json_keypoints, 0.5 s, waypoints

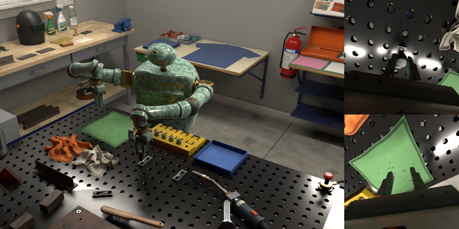R 407 -287 151, 0 0 -100, -58 -81 0, 42. L 670 77 73, 0 0 -100, -26 -97 0, 25. Base. Camera 1964 664 1026, -84 -28 -47, -32 95 1
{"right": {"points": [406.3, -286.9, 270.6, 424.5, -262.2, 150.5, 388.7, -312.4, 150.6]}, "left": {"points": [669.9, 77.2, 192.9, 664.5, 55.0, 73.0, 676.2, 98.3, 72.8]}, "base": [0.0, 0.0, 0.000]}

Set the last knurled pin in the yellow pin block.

{"right": {"points": [406.0, -286.8, 270.7, 424.3, -262.1, 150.7, 388.5, -312.4, 150.8]}, "left": {"points": [637.4, 110.1, 219.2, 633.8, 94.1, 99.3, 642.0, 124.9, 99.2]}, "base": [0.0, 0.2, 0.000]}
